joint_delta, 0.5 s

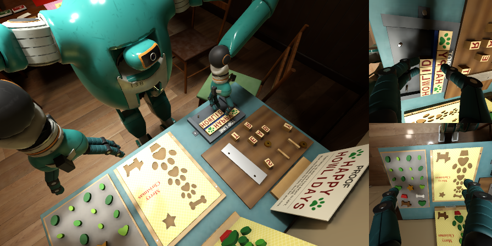R joints 114 91 -90 121 111 -86 -38, 371 -289 265, 0 0 -100, 0 100 0, 126, tips 0 -75 146, 12 74 147, -12 74 147. L joints 91 71 -101 136 -123 64 94, 359 204 57, 26 -1 -97, 97 0 26, 42, tips 0 29 146, 12 -29 147, -12 -30 147. Torso joints 476. Base. Camera 617 -188 664, -43 32 -85, 63 78 -3

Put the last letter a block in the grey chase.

R500500500499500500499500 L545485526299734477265499t500500500i500501500m500501500
